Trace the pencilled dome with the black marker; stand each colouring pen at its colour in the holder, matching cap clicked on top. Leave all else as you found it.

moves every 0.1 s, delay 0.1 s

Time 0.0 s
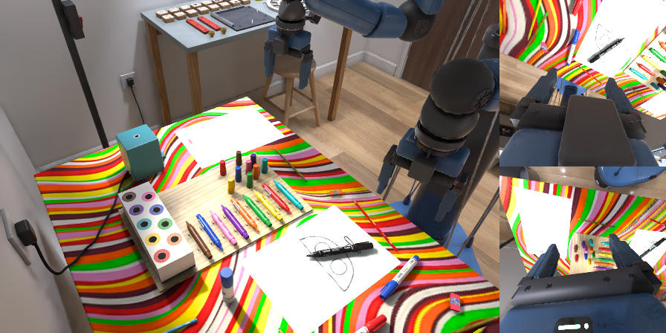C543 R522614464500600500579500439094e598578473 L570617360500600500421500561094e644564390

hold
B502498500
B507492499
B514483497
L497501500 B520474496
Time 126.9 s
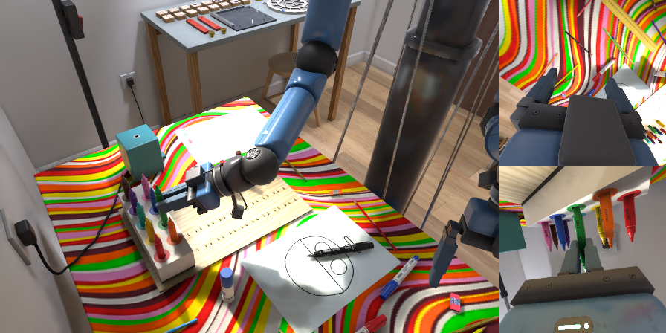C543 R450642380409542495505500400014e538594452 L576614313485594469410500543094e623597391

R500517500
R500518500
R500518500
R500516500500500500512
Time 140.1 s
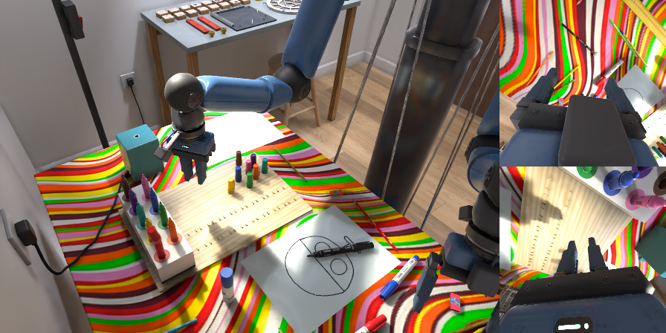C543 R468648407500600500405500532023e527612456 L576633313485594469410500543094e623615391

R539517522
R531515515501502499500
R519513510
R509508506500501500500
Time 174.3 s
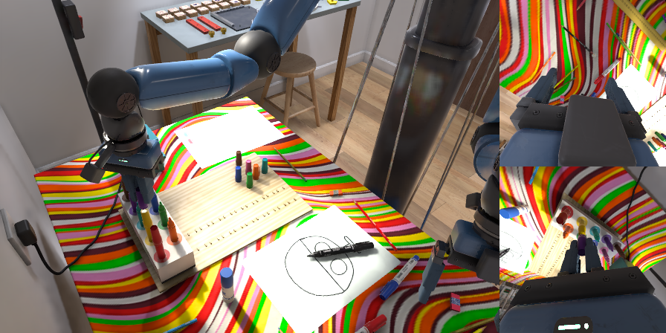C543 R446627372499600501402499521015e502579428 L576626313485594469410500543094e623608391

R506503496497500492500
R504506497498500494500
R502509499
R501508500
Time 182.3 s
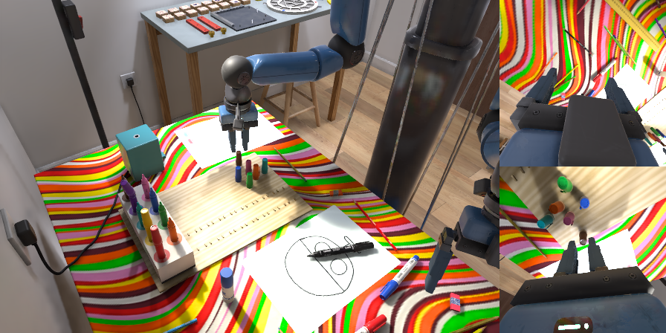C543 R491657447500600500402500479023e563601482 L576618314485594469410500543094e623600391

R500518500
R500521500500499500500
R500518500
R500512500500500500500
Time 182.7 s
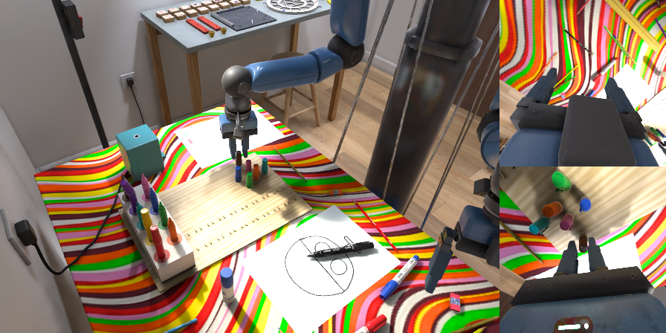C543 R491665447500600500402500478023e563601482 L576618314485594469410500543094e623601391

R500505500
R500501500
hold
R500500500500500500490
hold
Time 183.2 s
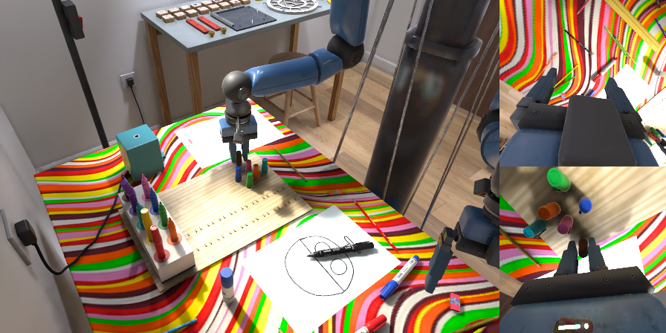C543 R491667447500600500402500478023e563601482 L576618314485594469410500543094e623601391

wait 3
R500500500500500500496
hold
hold
R501506500
R500510500500500500490
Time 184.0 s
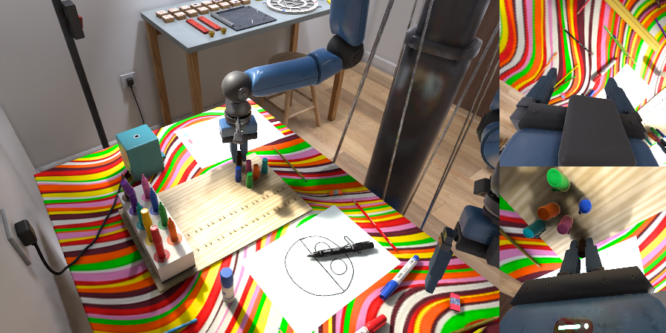C543 R491667447500600500402500478016e562601482 L576618314485594469410500543094e623601391

R499500499500501500500
R496489496500502499500
R486479486500504499500
R477476477500505500500
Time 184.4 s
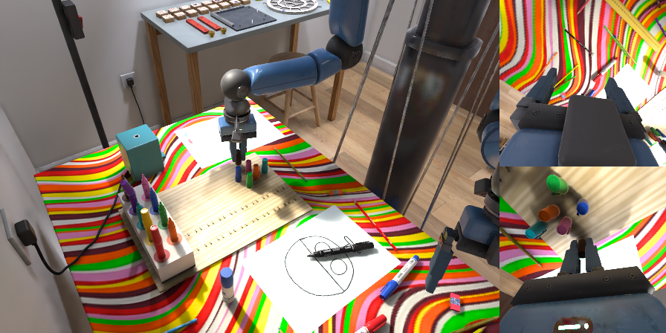C543 R490664445501600500402501480015e562602482 L576618314485594469410500543094e623601391

R472476472500506500500
R470477469500506500500
R468477468500506500500
R468477468500506500500
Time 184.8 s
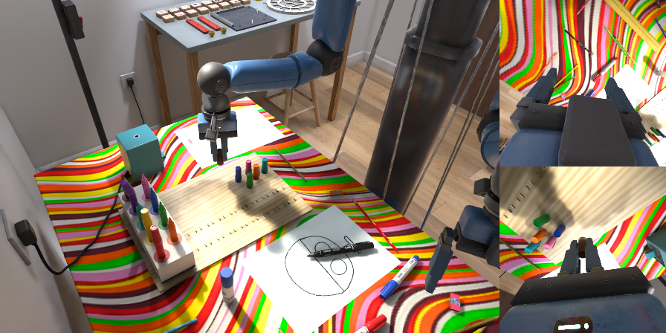C543 R477654432500600500401500489015e547602474 L576618314485594469410500543094e623601391

R468477468500507500500
R468477468499507500500
R467477468499506500500
R468477468500506500500
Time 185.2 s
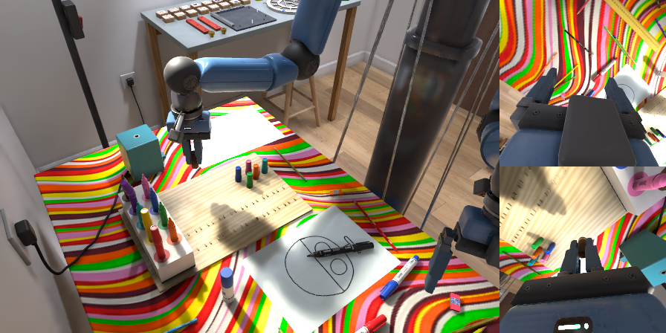C543 R462644418501600500400501500015e530599463 L576618314485594469410500543094e623601391

R468477467500506501500
R468477468500506501500
R468477468500507500500
R468477468500507500500
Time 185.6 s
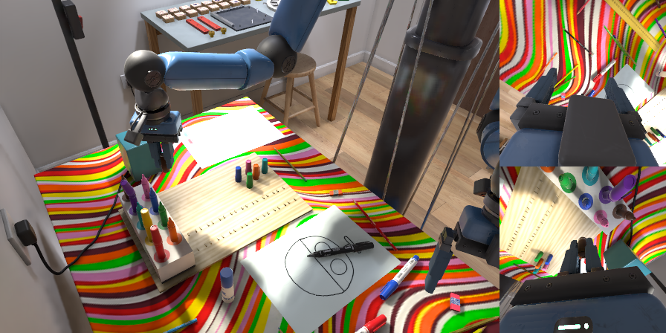C543 R450635406500600500400500508015e514591451 L576618314485594469410500543094e623601391

R469477468499506500500
R470479470499506501500
R476486476500505501500
R484493484500504500500
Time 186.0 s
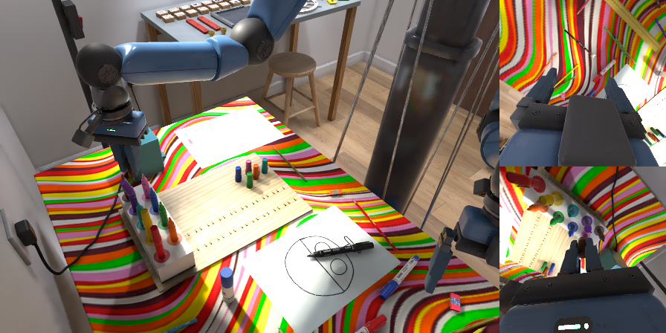C543 R436626392501600500402501518015e500577439 L576618314485594469410500543094e623601391

R492497492
hold
hold
hold
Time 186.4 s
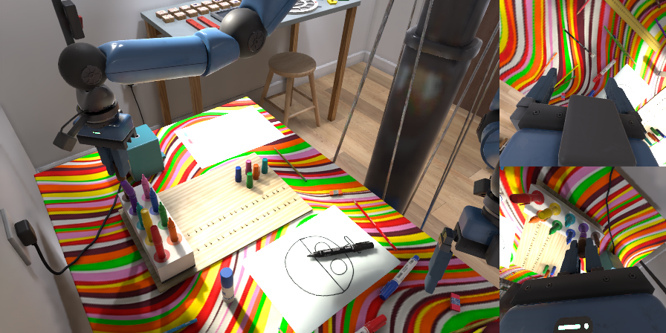C543 R431624387501600500402501521015e495571435 L576618314485594469410500543094e623601391

R501504501500500501500
R501508501
R501508500
R500506500
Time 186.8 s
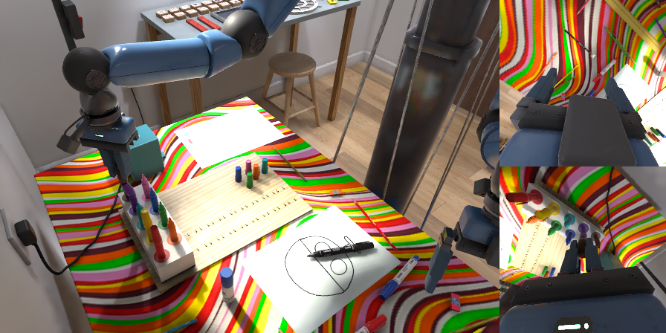C543 R432626388500600500402500521015e496572435 L576618314485594469410500543094e623601391

R501504503
R502505507499500500500
R502507507498500500500
R502510506
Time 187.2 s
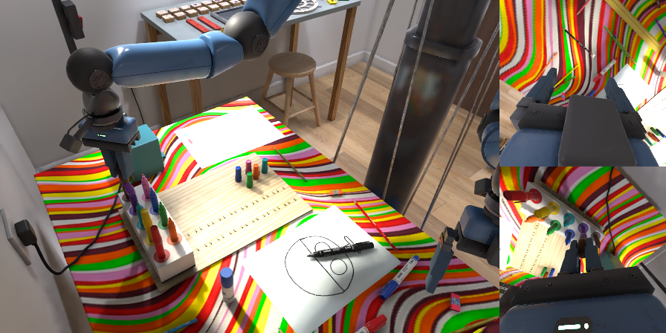C543 R432627389499600498402499521015e496573436 L576618314485594469410500543094e623600391

R502514505499500500500
R502518505499500499500
R502521506499500499500
R502524507
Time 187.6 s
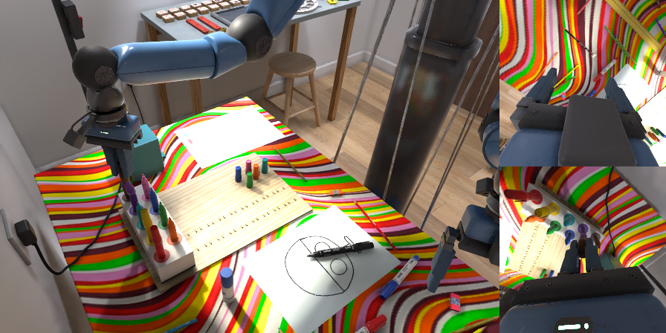C543 R432627389497600495402498521015e498575438 L577618314485594469410500543094e623600391

R502525507501500498500
R503525508501500498500
R503525509500500498500
R503525510500500497500 L496500499
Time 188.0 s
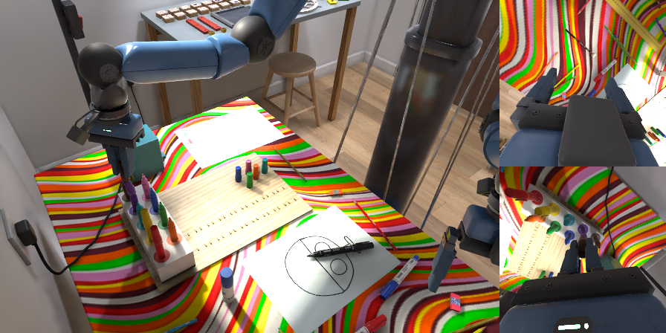C543 R432627390496600491402497521015e499577440 L577618314485594469410499543094e623600391

R503525510
R503526510502501497500
R503526510502501497500
R503526509502500497500
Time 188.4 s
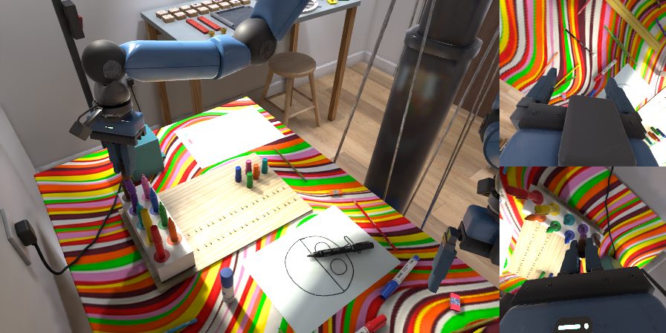C543 R433627391495599488402498521015e500579442 L577618314485594469410499543094e623601391

R503526509
hold
R502525506
hold
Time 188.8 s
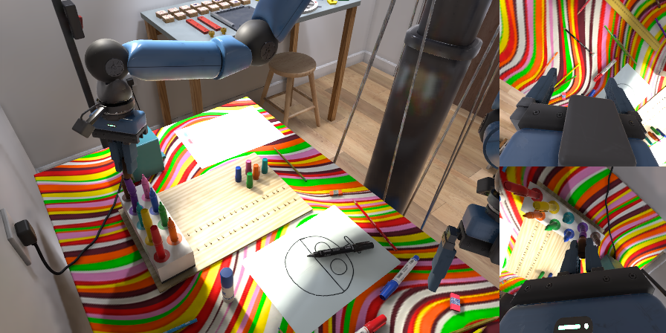C543 R433627393495599487402498521015e501580444 L577618314485594469410500543094e623601391

hold
R502525506
R503525507
R502525507
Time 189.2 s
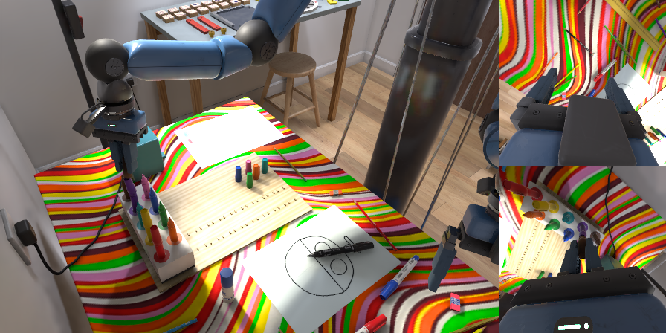C543 R433627393495599487402498521015e501580444 L577618314485594469410499543094e623601391

R501525507
hold
R503525506
R504525505
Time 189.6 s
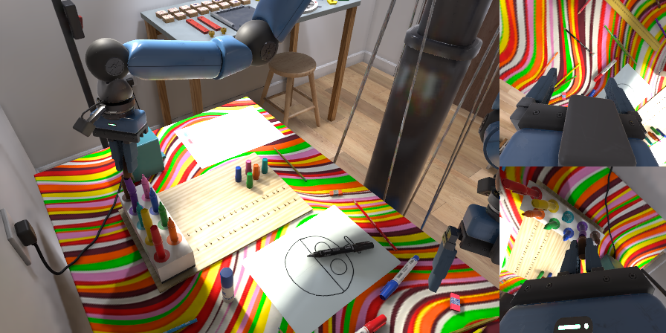C543 R433628394495599487402498521015e501581444 L577618314485594469410499543094e623601391

R505525505
R504525505
R502524505
hold
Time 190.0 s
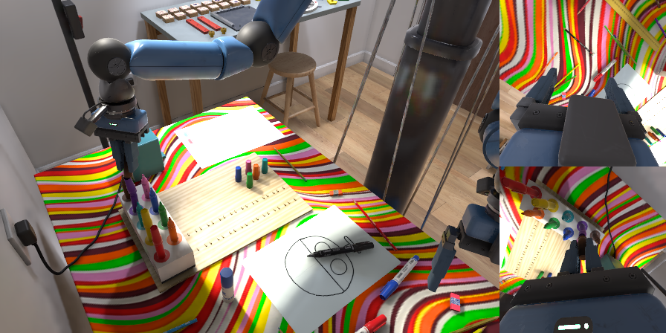C543 R433628394495599487402497521015e502581444 L577618314485594469410500543094e623601391

hold
hold
R501518503
R501513501506500496500
R501508501507500496500
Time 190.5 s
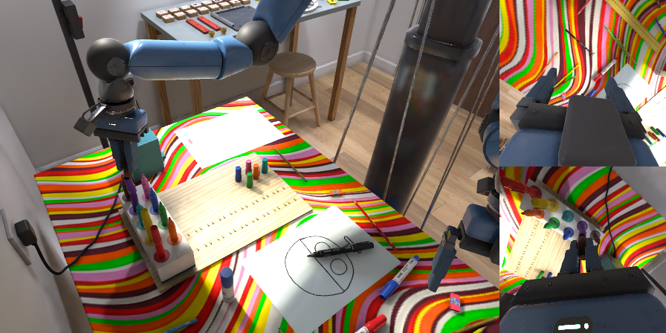C543 R433628394495599487402498521015e501581444 L577618314485594469410500543094e623601391

R501505503506500497500
R502504505505501498500
R502503506505501499500
R502499505505500499500
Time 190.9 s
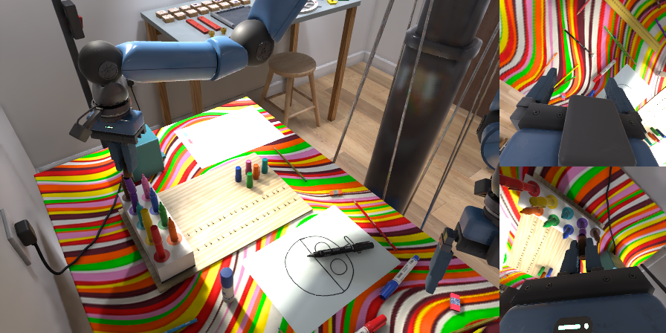C543 R433627394498600495402499521015e500579442 L576618313485594469410500543094e623601391

R501494503504500499500
R499494501502500499500
hold
hold
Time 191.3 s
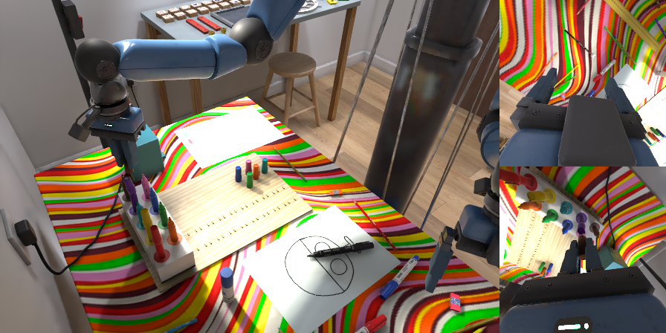C543 R433626396500600500402500521015e499577441 L576618314485594469410500543094e623601391

hold
hold
R499501496
R498501492
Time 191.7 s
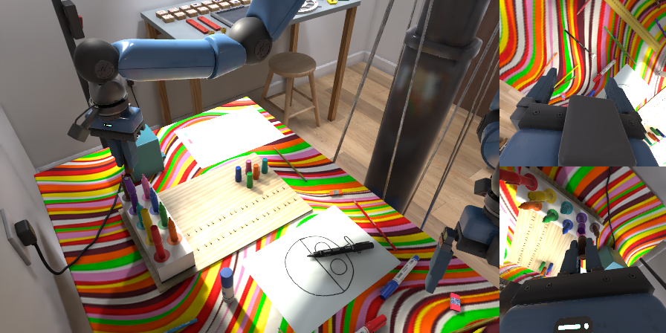C543 R433626395500600500402500521015e499577440 L576618314485594469410500543094e623601391

R497501491501500500500
R497501491
R499503494
R500505499
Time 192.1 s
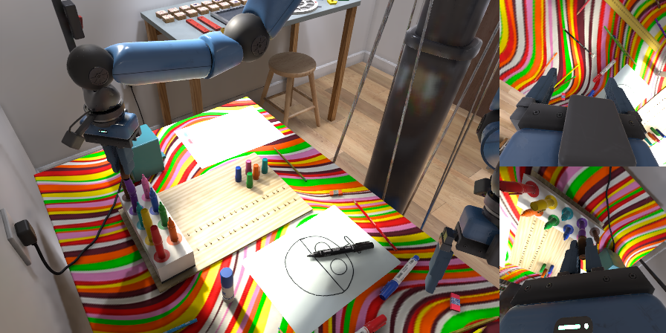C543 R432626391500600501402500521015e497574438 L576618313485594469410500543094e623601391

R500507501500500501500
R499510502500500502500
R501514502501500502500
R502518502501500502500
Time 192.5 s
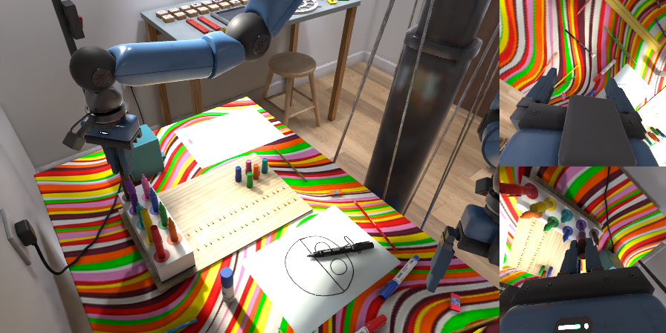C543 R432627391497600500402497521015e497574437 L576618314485594469410500543094e623600391

R502520503501500501500
R503522503501500500500
R504523503501500500500
R505523504
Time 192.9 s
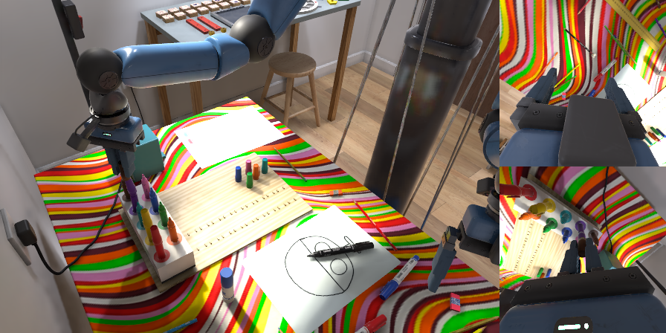C543 R432627391494600501402494521015e499576438 L577618314485594469410500543094e623600391

R506524503502500500500
R506524503502500500500
R507524503502500500500
hold
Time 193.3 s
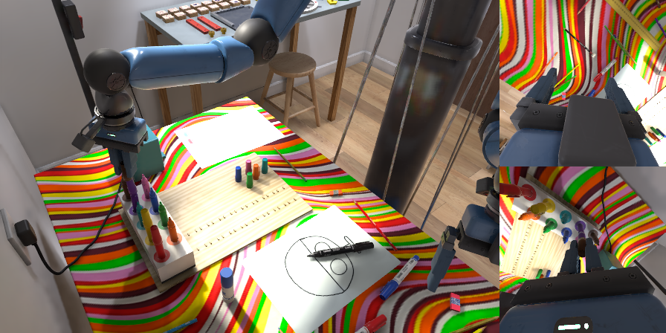C543 R433627390490599501403490521015e501578438 L577618314485594469410500543094e623600391

R506524503
R506524504502500498500
R506524504
R506524504
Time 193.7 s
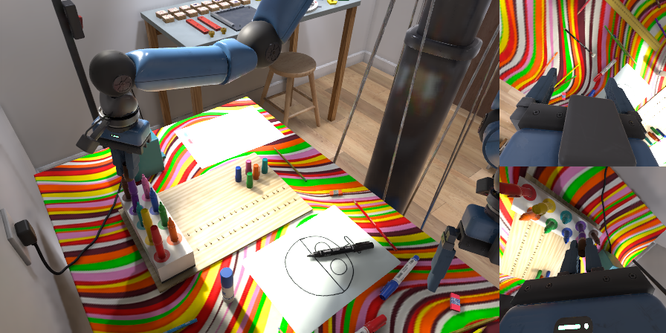C543 R434627390488599502403488520015e502579438 L577618314485594469410500543094e623601391

R506524504501501497500
hold
hold
hold
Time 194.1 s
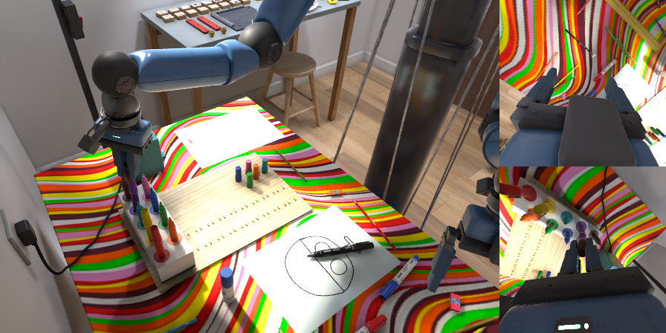C543 R435628390487599502403487521015e503579438 L577618314485594469410500543094e623601391

R506524506
R507525508
R507525509
R507525509
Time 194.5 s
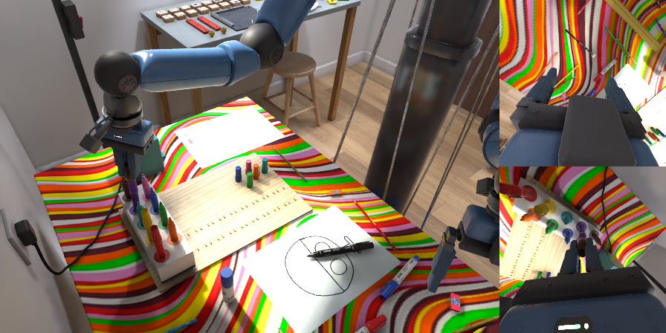C543 R435628390486599501403486521015e504580439 L577618314485594469410500543094e623601391

R507525508
R507525506
R507525505
R506525504
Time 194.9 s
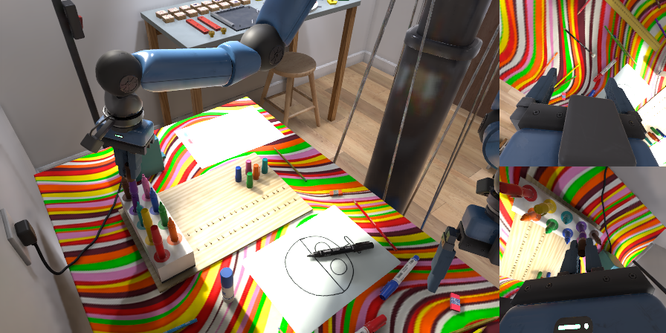C543 R435628390486599501403486521015e504581439 L577618314485594469410500543094e623601391

R506525505
R507525507
hold
hold
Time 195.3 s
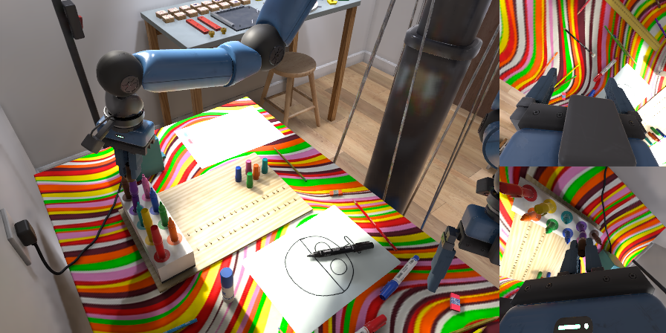C543 R435628390485599501403485521015e505581439 L577618314485594469410500543094e623601391

hold
R504518505502500493500
R502512503502500492500
R503508502501500492500
R504504502500500493500
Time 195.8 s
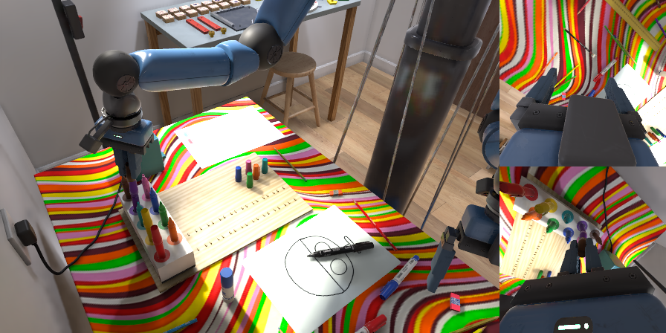C543 R435628390489599502403489521015e503580438 L576618314485594469410500543094e623601391

R506503502500500493500
R507502502500500494500
R505499502500500495500
R502494501
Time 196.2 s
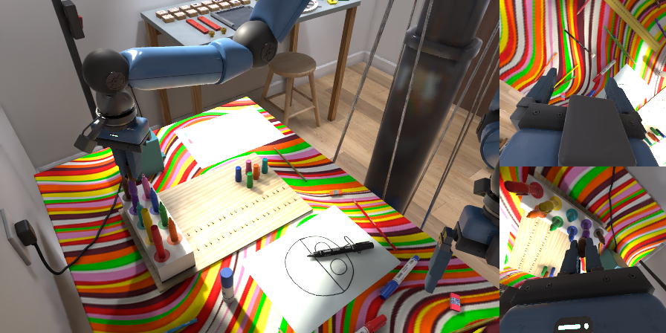C543 R437627390497600501402497521015e501578438 L576618314485594469410500543094e623601391

R499494500500500498500
R500499500500500499500
hold
hold
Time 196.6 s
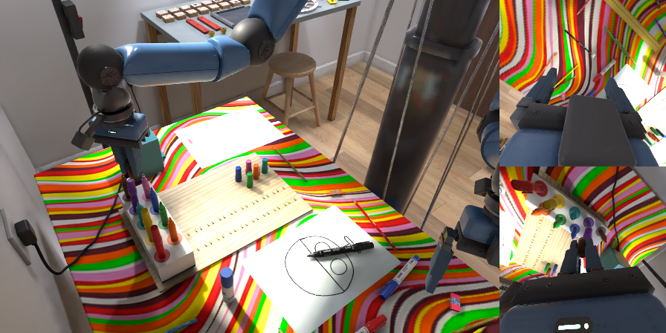C543 R437626390500600501402500521015e500577438 L576618313485594469410500543094e623601391

R496501499
R491502497
R493504497499500500500
R497507499
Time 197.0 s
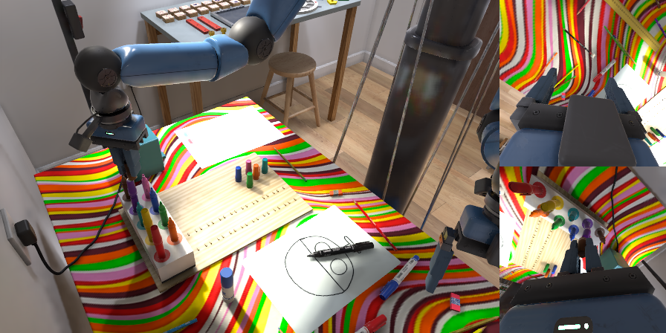C543 R435626390500600501402500521015e498575437 L576618314485594469410500543094e623601391

R498508504
R497509506500500498500
R498513505500500497500
R499517504500500496500
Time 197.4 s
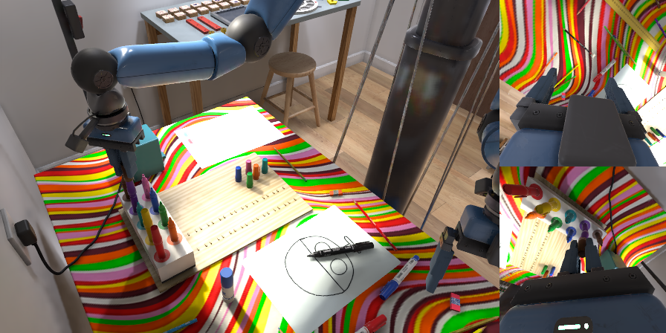C543 R434627390500600500402500521015e497574437 L576618314485594469410500543094e623600391

R499520503500500496500
R499522503
R499523504501500497500
R498524504500500496500
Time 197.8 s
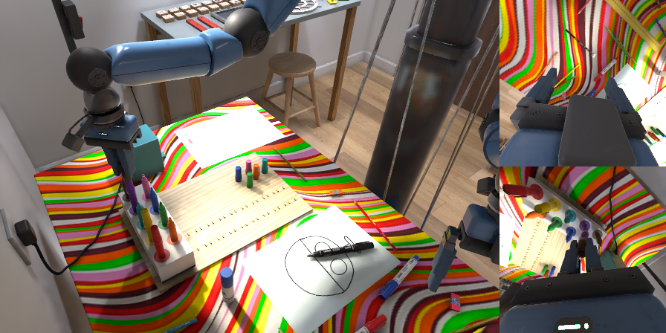C543 R433627390502600498402503521015e495572437 L577618314485594469410499543094e623600391

R498524504500500495500
R497524505
R497524505501500496500
R498524505
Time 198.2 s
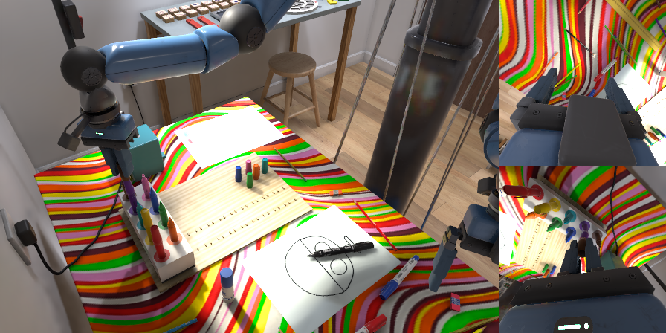C543 R432627390505600497402506520015e493570437 L577618314485594469410499543094e623600391

R498524504501501497500
R499524504501501496500
R499524504501500497500
hold
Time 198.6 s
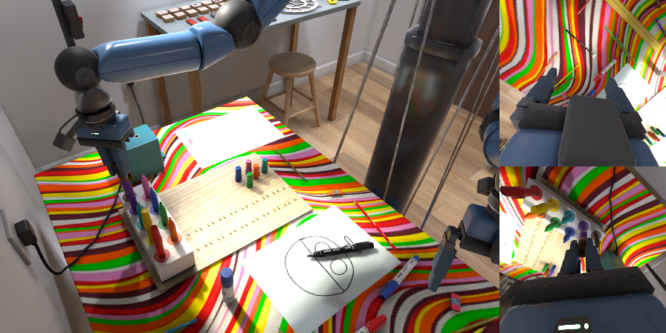C543 R430628391508600497403508521015e491567436 L577618314485594469410499543094e623601391

R500524504
hold
hold
R500524505
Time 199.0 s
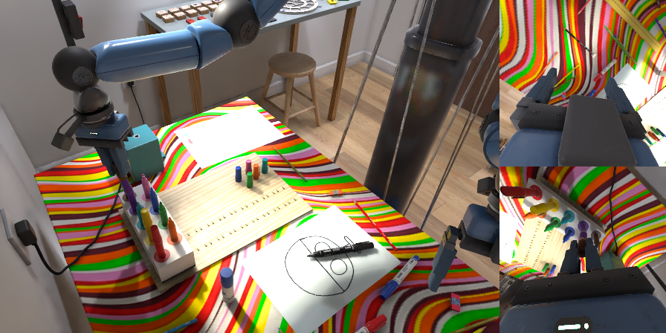C543 R430628391508600497403509521015e490567436 L577618314485594469410499543094e623601391

hold
R500524504
R500524503
R500524504
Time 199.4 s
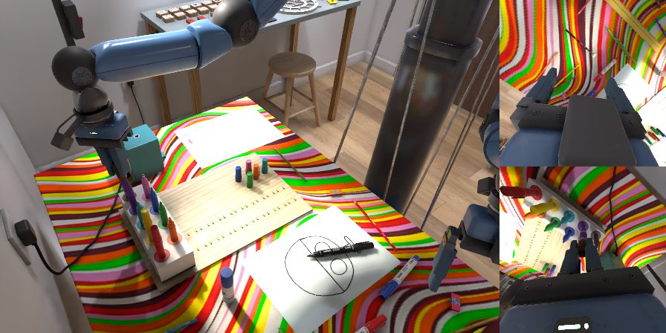C543 R430628391509600497403509521015e490567436 L577618314485594469410499543094e623601391

R500524505
R500524506
R501524507
R500524506
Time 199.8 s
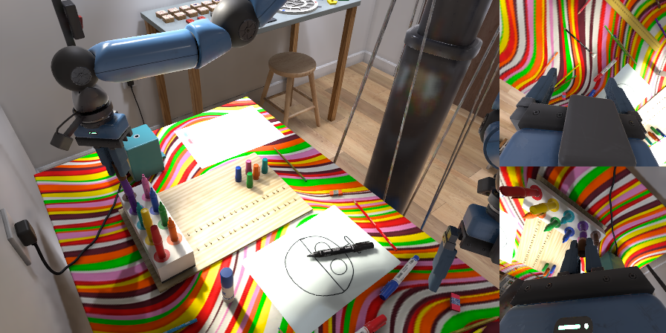C543 R429628391509600496403509520015e490567437 L577618314485594469410499543094e623601391

R500524504
hold
hold
hold
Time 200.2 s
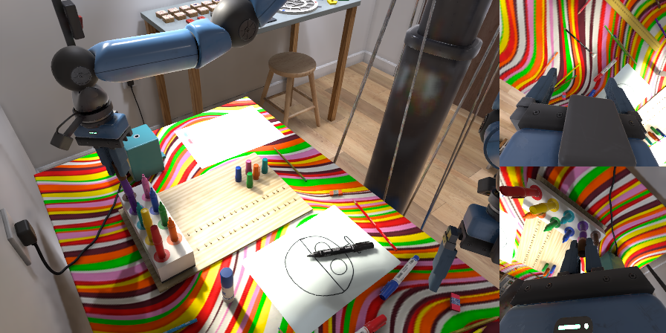C543 R429628391509600496403509521015e490567437 L577618314485594469410499543094e623601391

R500518504502500500500
R500512503502500502500
R499508502503500503500
R497504502503500504500
